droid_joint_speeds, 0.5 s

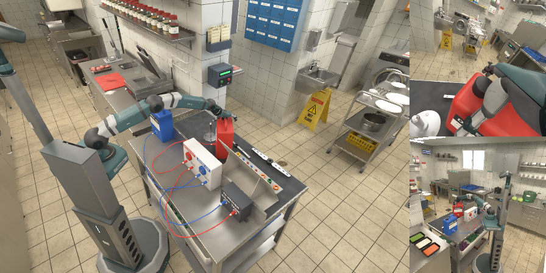R joints 41 65 48 25 29, 688 -502 230, 30 13 -95, 44 -90 1, 96, tips 15 -31 111, 21 124 112, 4 124 113. Torso joints 812. Base. Camera -555 -802 1138, 72 26 -64, 34 -94 1

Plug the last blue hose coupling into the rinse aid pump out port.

[0.00, -0.03, 0.06, -0.03, 0.00, 0.00, 0.000, 0.000, 0.000, 0.000, -0.008, 0.007, 0.000, -0.011, 0.007, 0.000, 0.000, 0.000, 0.000]
